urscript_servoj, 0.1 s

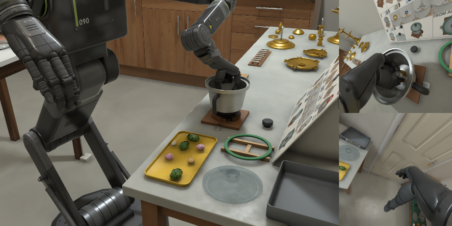R joints 51 76 -25 117 -107 86 -148, 424 -379 320, 0 0 -100, 100 0 0, 96, tips 15 -12 123, 21 106 124, 4 106 125, -13 107 122, -28 104 102. L joints 78 44 -101 117 48 -104 137, 410 237 92, 0 0 -100, -49 -87 0, 21, tips 16 -29 124, 24 -65 125, 7 -65 125, -10 -40 66, -21 -39 60. Torso joints 339. Base. Camera 991 -700 584, -59 67 -46, 76 65 -3
servoj([0.8840, 1.3252, -0.4326, 2.0469, -1.8747, 1.5082, -2.5774]) # right
rq_move(0) # right
set_thumb([0.015, -0.012, 0.123]) # right
set_index([0.021, 0.106, 0.124]) # right
set_middle([0.004, 0.106, 0.125]) # right
set_ring([-0.013, 0.107, 0.122]) # right
set_little([-0.028, 0.104, 0.102]) # right
servoj([1.3698, 0.7631, -1.7678, 2.0453, 0.8317, -1.8155, 2.3842]) # left
rq_move(200) # left
set_thumb([0.016, -0.029, 0.124]) # left
set_index([0.024, -0.065, 0.125]) # left
set_middle([0.007, -0.065, 0.125]) # left
set_ring([-0.010, -0.040, 0.066]) # left
set_little([-0.021, -0.039, 0.060]) # left
set_torso([0.339])
set_base([0.000, 0.000, 0.0000])

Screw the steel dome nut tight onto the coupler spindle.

servoj([1.3775, 0.7821, -1.7823, 2.0695, 0.8008, -1.7836, 2.3303]) # left
rq_move(208) # left
set_thumb([0.015, -0.031, 0.124]) # left
set_index([0.024, -0.066, 0.125]) # left
set_middle([0.007, -0.064, 0.125]) # left
set_base([0.000, 0.000, -0.0001])
